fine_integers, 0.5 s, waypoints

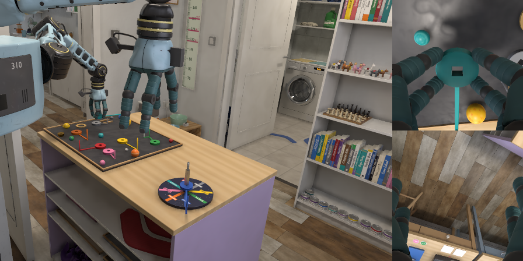R 561 -93 1219, 0 0 -100, 0 100 0, 112, tips 19 -66 131, 19 66 131, -19 66 131, -19 -66 131. L -70 680 885, 0 0 -100, -82 58 0, 28, tips 19 22 130, 19 -22 130, -19 -23 130, -19 22 130. Base. Camera 791 -602 1400, -25 90 -35, 95 30 9
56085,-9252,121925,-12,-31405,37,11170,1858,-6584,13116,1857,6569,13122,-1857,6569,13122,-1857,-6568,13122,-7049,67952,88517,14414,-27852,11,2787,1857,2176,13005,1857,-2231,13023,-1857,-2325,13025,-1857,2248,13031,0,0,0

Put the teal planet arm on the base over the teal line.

56193,-9286,121868,-11,-31387,26,11170,1858,-6583,13117,1857,6567,13123,-1857,6567,13123,-1857,-6567,13123,5429,64462,90477,904,-31370,36,1264,1886,1291,12717,1857,-669,12524,-1857,-830,12543,-1857,670,12536,-5,4,-1
